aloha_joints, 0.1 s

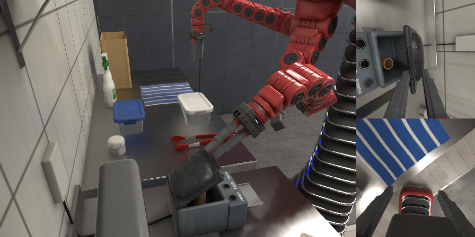R joints 2 36 -15 1 10 -37 31, 666 58 200, -1 0 -100, 0 -100 0, 80. L joints 71 16 28 21 74 -28 -114, 220 813 189, 51 61 -61, 43 43 79, 21. Torso joints 720. Camera 9 1304 563, 47 -75 -47, -85 -53 -2
[1.234, 0.276, 0.494, 0.359, 1.290, -0.492, -1.994, 0.27, 0.036, 0.630, -0.270, 0.023, 0.181, -0.644, 0.543, 1.00, 0.720]

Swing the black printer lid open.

[1.009, 0.362, 0.501, 0.306, 0.969, -0.549, -2.015, 0.27, 0.033, 0.631, -0.268, 0.022, 0.180, -0.644, 0.542, 1.00, 0.720]
